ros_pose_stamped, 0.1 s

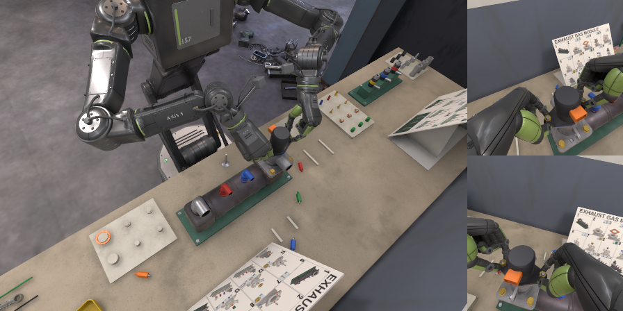R 522 -43 212, 2 44 -90, 100 -7 -1, 2, tips 16 35 124, 16 59 125, 7 44 67, -10 40 59, -21 40 54. L 521 59 210, -3 -43 -90, -100 7 0, 2, tips 14 -35 123, 16 -60 124, 7 -44 64, -10 -42 58, -22 -41 52. Base. Camera 769 -378 821, -40 35 -85, 58 81 6
right_pose: {position: {x: 0.5222, y: -0.0430, z: 0.2120}, orientation: {x: -0.713, y: -0.665, z: -0.160, w: 0.156}}
right_gripper: {position: 0.0015}
right_thumb: {thumb_x: 0.0155, thumb_y: 0.0351, thumb_z: 0.1239}
right_index: {index_x: 0.0158, index_y: 0.0594, index_z: 0.1250}
right_middle: {middle_x: 0.0067, middle_y: 0.0439, middle_z: 0.0666}
right_ring: {ring_x: -0.0096, ring_y: 0.0404, ring_z: 0.0589}
right_little: {little_x: -0.0211, little_y: 0.0396, little_z: 0.0537}
left_pose: {position: {x: 0.5207, y: 0.0591, z: 0.2102}, orientation: {x: 0.663, y: -0.714, z: 0.151, w: 0.164}}
left_gripper: {position: 0.0022}
left_thumb: {thumb_x: 0.0141, thumb_y: -0.0350, thumb_z: 0.1228}
left_index: {index_x: 0.0157, index_y: -0.0603, index_z: 0.1243}
left_middle: {middle_x: 0.0068, middle_y: -0.0442, middle_z: 0.0643}
left_ring: {ring_x: -0.0097, ring_y: -0.0418, ring_z: 0.0580}
left_little: {little_x: -0.0217, little_y: -0.0410, little_z: 0.0524}
base: {forward: 0.0000, left: 0.0000, turn_left: 0.000}

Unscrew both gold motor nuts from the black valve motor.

right_pose: {position: {x: 0.5234, y: -0.0431, z: 0.2110}, orientation: {x: -0.691, y: -0.687, z: -0.157, w: 0.162}}
right_gripper: {position: 0.0000}
right_thumb: {thumb_x: 0.0156, thumb_y: 0.0409, thumb_z: 0.1223}
right_index: {index_x: 0.0164, index_y: 0.0540, index_z: 0.1233}
right_middle: {middle_x: 0.0067, middle_y: 0.0438, middle_z: 0.0649}
right_ring: {ring_x: -0.0105, ring_y: 0.0412, ring_z: 0.0580}
right_little: {little_x: -0.0210, little_y: 0.0403, little_z: 0.0527}
left_pose: {position: {x: 0.5209, y: 0.0576, z: 0.2111}, orientation: {x: 0.689, y: -0.690, z: 0.157, w: 0.157}}
left_gripper: {position: 0.0000}
left_thumb: {thumb_x: 0.0158, thumb_y: -0.0377, thumb_z: 0.1219}
left_index: {index_x: 0.0159, index_y: -0.0570, index_z: 0.1233}
left_middle: {middle_x: 0.0068, middle_y: -0.0444, middle_z: 0.0642}
left_ring: {ring_x: -0.0098, ring_y: -0.0415, ring_z: 0.0585}
left_little: {little_x: -0.0214, little_y: -0.0412, little_z: 0.0521}
base: {forward: 0.0001, left: 0.0000, turn_left: 0.000}
